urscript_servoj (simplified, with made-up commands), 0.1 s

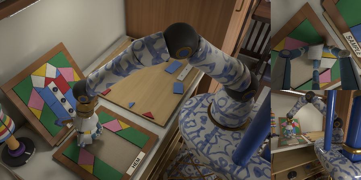R joints -55 42 -9 86 11 44 102, 420 435 41, 7 12 -99, 50 -86 -7, 45, tips 0 -31 146, 26 15 146, -25 14 146. Torso joints 527. Base. Camera -59 680 845, 46 -51 -73, -75 -66 -1
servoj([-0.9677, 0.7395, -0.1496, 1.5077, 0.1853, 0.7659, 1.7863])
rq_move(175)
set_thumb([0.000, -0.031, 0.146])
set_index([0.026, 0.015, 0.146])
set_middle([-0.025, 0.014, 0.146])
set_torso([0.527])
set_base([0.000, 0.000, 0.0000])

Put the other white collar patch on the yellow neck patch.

servoj([-0.9678, 0.7440, -0.1479, 1.5191, 0.1873, 0.7457, 1.7842])
rq_move(201)
set_thumb([0.000, -0.026, 0.144])
set_index([0.021, 0.011, 0.144])
set_middle([-0.020, 0.010, 0.144])
set_base([0.000, 0.000, 0.0001])
